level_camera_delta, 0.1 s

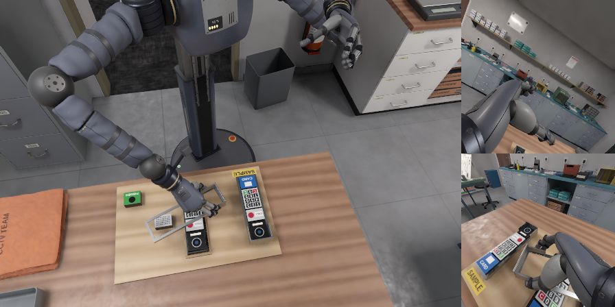R -57 896 410, 46 83 31, 51 4 -86, 68, tips 15 5 125, 24 88 125, 6 88 125, -10 43 56, -22 42 51. L 223 458 588, -68 23 -70, -66 24 72, 96, tips 15 12 123, 21 -106 124, 4 -106 125, -13 -107 122, -28 -104 102. Camera 1011, 1 84 54, 100 -1 0

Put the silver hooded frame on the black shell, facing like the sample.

R494501489500519501485t503538494i499481499m500480497r500500500l501499501 L500500500
